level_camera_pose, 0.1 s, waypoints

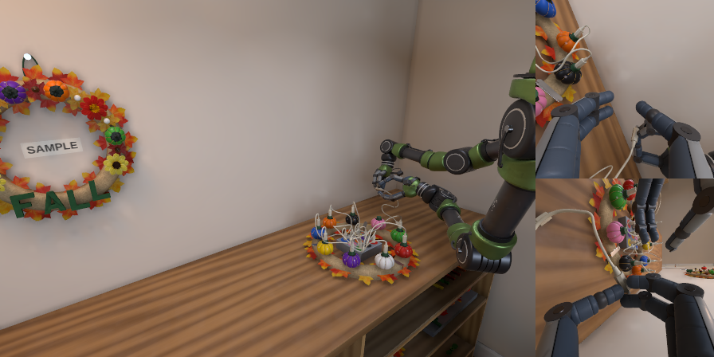R 505 476 1249, -57 47 -67, -37 -88 -30, 0, tips 0 -10 129, 12 11 130, -12 1 127. L 493 441 1157, -81 24 53, 17 -78 60, 30, tips 0 24 145, 12 -23 147, -12 -23 146. Base. Camera 630, -1 31 95, 100 3 0
R626619562443547433463412470000t500500500i500500500m500500500 L623610539419524553517422560030t500500500i500500500m500500500 B500500500

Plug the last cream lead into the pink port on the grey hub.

R630621564448558438456419461000t500507496i500488492m500499500 L618608533420534549503420561030
